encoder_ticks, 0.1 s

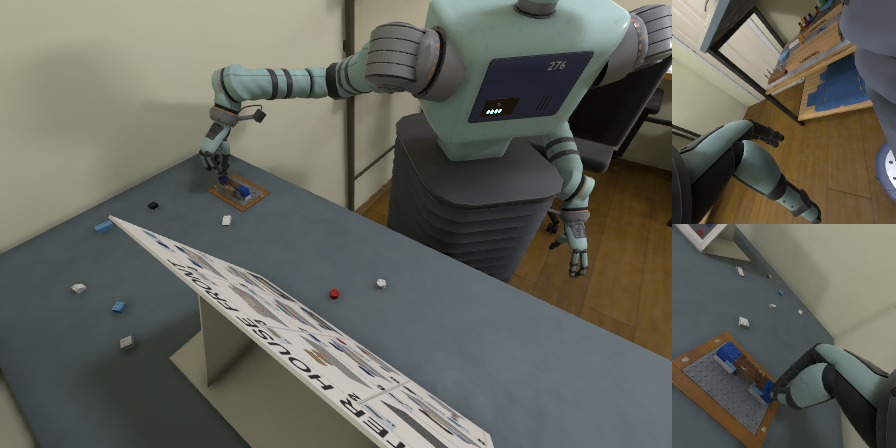R joints -52 15 76 115 99 -79 10, -6 -629 847, 0 0 -100, 69 -73 0, 0, tips 13 34 104, 14 43 105, 5 37 60. L joints -42 14 -13 120 5 -33 20, 174 250 571, -1 0 -100, -100 0 1, 81, tips 13 10 103, 18 -89 104, 3 -90 105. Torso joints 176. Base. Camera 692 -418 1286, -73 6 -68, 12 99 -4
1461,2224,2912,3356,3172,1147,2158,0,13,34,104,14,43,105,5,37,60,1568,2207,1902,3412,2108,1675,2281,81,13,10,103,18,-89,104,3,-90,105,176,0,0,2048

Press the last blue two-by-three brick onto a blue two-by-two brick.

1473,2219,2903,3347,3159,1152,2145,0,14,38,103,14,39,103,5,37,58,1567,2206,1902,3413,2107,1674,2281,81,13,10,103,18,-89,104,3,-90,105,176,0,0,2048
